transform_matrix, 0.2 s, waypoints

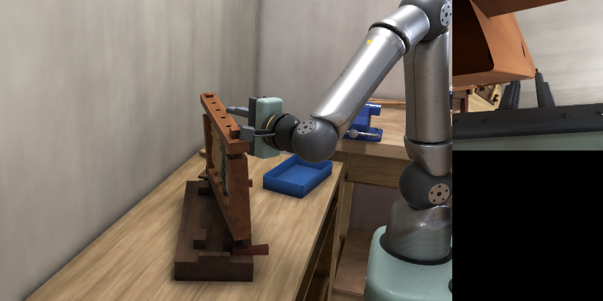R 440 191 259, 83 -55 -7, 3 -8 100, 22. Base. Camera 134 1178 568, 29 -89 -34, -95 -31 2
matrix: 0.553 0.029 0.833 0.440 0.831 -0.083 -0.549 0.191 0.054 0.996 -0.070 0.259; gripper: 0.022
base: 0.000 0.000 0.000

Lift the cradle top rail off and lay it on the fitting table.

matrix: 0.583 0.025 0.812 0.444 0.810 -0.096 -0.578 0.193 0.064 0.995 -0.076 0.260; gripper: 0.000
